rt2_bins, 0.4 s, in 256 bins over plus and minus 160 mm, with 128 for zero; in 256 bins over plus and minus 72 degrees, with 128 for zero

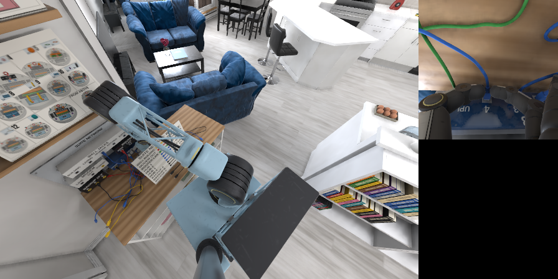R 789 194 877, 42 17 -89, -28 96 5, 7, tips 0 -17 158, 30 121 160, 0 13 161, -30 123 159. Base. Camera -7 157 1898, 41 -35 -84, -65 -76 0

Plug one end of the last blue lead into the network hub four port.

0 134 130 128 129 128 129 255 128 128 128 128 128 128 128 128 128 128 128 128 128 128 128
